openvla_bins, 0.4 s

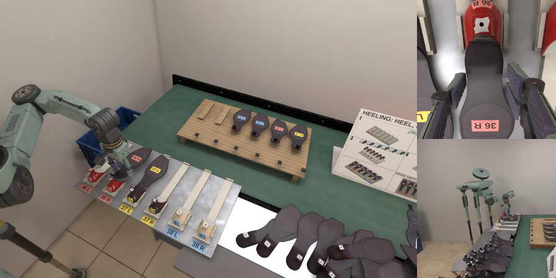R -335 118 863, -3 71 70, -89 -35 30, 52. Base. Camera 783, 3 -71 -70

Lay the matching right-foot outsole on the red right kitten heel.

128 127 129 128 128 128 62 128 128 128
